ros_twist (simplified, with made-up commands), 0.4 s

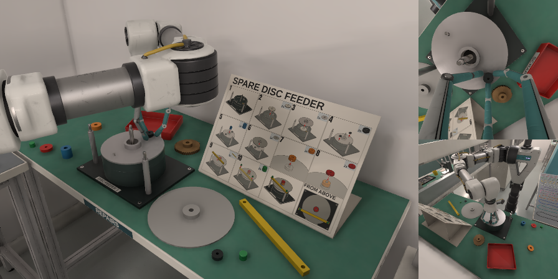R 547 -61 100, 0 0 -100, 95 31 0, 26, tips 0 -20 199, 17 10 200, -17 9 199. Base. Camera -64 -774 627, 67 54 -51, 62 -78 0

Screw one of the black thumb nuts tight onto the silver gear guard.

twist: {linear: {x: -0.001, y: 0.001, z: 0.000}, angular: {x: 0.00, y: 0.00, z: 0.26}}
gripper: {position: 0.006}
thumb: {thumb_x: 0.000, thumb_y: 0.020, thumb_z: -0.007}
index: {index_x: -0.028, index_y: -0.013, index_z: -0.010}
middle: {middle_x: 0.027, middle_y: -0.013, middle_z: -0.010}
cmd_vel: {linear: {x: 0.000, y: 0.000}, angular: {z: 0.000}}
